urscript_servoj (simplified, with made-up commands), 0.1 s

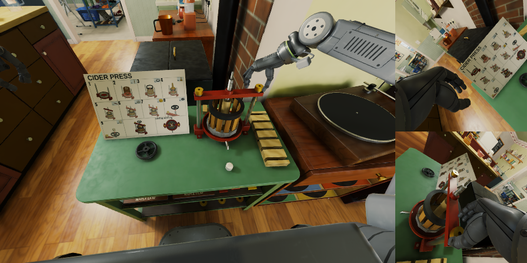R joints 110 60 -103 89 120 -63 -36, 550 -258 239, 0 0 -100, 50 86 0, 46, tips 13 8 105, 18 67 106, 3 66 105, -11 67 102, -23 68 92. L joints 121 80 -91 101 95 -81 11, 480 398 342, 0 0 -100, -98 20 0, 20, tips 12 -23 105, 20 -55 106, 5 -56 105, -8 -33 56, -18 -33 50. Torso joints 616. Base. Head -6 52. Camera 128 -7 540, 62 -6 -78, -10 -99 0
right: servoj([1.9192, 1.0400, -1.8060, 1.5514, 2.1013, -1.0982, -0.6210])
right: rq_move(111)
right: set_thumb([0.013, 0.008, 0.105])
right: set_index([0.018, 0.067, 0.106])
right: set_middle([0.003, 0.066, 0.105])
right: set_ring([-0.011, 0.067, 0.102])
right: set_little([-0.023, 0.068, 0.092])
left: servoj([2.1060, 1.3979, -1.5827, 1.7634, 1.6497, -1.4162, 0.1899])
left: rq_move(192)
left: set_thumb([0.012, -0.023, 0.105])
left: set_index([0.020, -0.055, 0.106])
left: set_middle([0.005, -0.056, 0.105])
left: set_ring([-0.008, -0.033, 0.056])
left: set_little([-0.018, -0.033, 0.050])
set_torso([0.616])
set_base([0.000, 0.000, 0.0000])
set_head([-0.1009, 0.8997])

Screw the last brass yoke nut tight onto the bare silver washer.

right: servoj([1.9219, 1.0417, -1.8065, 1.5688, 2.0957, -1.0914, -0.6066])
right: rq_move(158)
right: set_thumb([0.013, 0.013, 0.105])
right: set_middle([0.004, 0.066, 0.105])
right: set_ring([-0.011, 0.066, 0.102])
left: servoj([2.1056, 1.3980, -1.5829, 1.7624, 1.6500, -1.4158, 0.1889])
left: rq_move(191)
left: set_thumb([0.013, -0.023, 0.105])
left: set_index([0.020, -0.054, 0.106])
left: set_little([-0.017, -0.033, 0.050])
set_base([0.000, 0.000, -0.0002])
